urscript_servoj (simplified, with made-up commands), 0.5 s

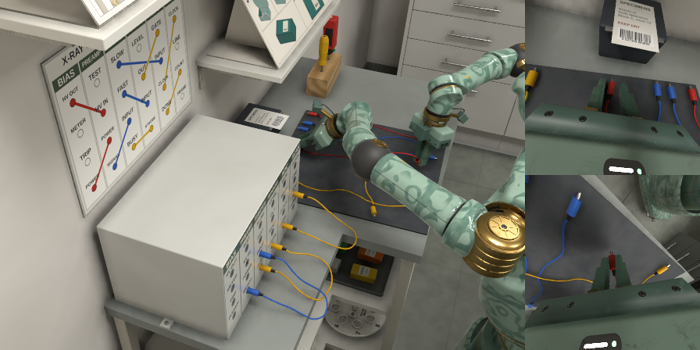R joints 115 36 -93 119 -111 94 -20, 457 -82 903, 4 17 -99, -96 26 1, 12. L joints 112 1 -115 59 -147 77 -109, 767 64 878, 73 25 -64, 32 -95 -1, 26. Torso joints 192. Base. Camera -100 1101 1891, 54 -54 -65, -71 -70 0
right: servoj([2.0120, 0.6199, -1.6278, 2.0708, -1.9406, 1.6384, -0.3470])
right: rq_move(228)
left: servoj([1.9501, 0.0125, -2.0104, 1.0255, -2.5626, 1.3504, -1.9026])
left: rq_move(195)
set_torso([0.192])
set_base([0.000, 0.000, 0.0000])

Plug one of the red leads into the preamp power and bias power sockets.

right: servoj([2.0116, 0.6196, -1.6280, 2.0692, -1.9400, 1.6383, -0.3485])
right: rq_move(255)
left: servoj([1.9051, 0.0023, -2.0152, 0.9825, -2.5737, 1.3024, -1.8950])
set_base([0.000, 0.000, 0.0001])
